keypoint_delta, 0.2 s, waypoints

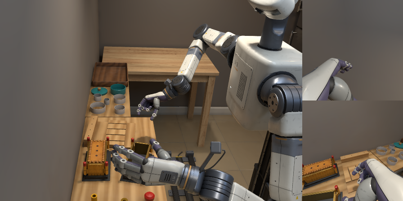R 17 762 1270, -34 78 -52, -83 1 56, 40, tips 15 9 124, 15 84 126, 6 44 74, -10 41 66, -22 39 60. L -12 479 643, -61 -3 79, 78 19 60, 96, tips 15 12 123, 21 -106 124, 4 -106 125, -13 -107 122, -28 -104 102. Base. Camera 953, 3 47 88, 100 -6 0

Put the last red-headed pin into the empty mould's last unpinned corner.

R529484531504500497496500502t500500500i500501500m500500500r500500500l500499500 L500500500 B500500500
